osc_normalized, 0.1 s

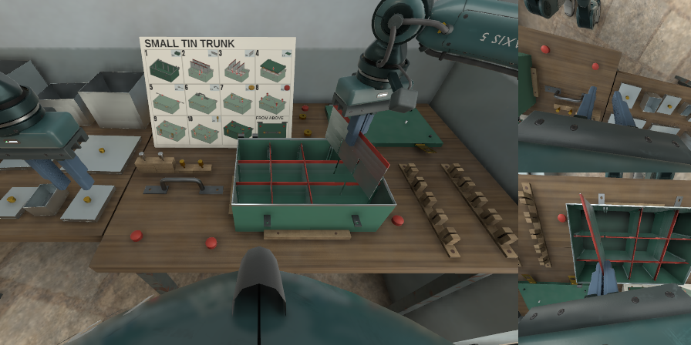R 464 -186 991, 0 0 -100, -25 97 0, 1. L 354 307 990, 0 0 -100, 0 100 0, 30. Base. Head 0 48. Camera 108 0 1286, 67 0 -74, 0 -100 0

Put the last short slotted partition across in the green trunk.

[0.000, 0.000, -0.017, 0.000, 0.000, 0.000, 1.00, 0.000, 0.000, 0.000, 0.000, 0.000, 0.000, 0.45, 0.000, 0.000, 0.000, 0.000, 0.000]
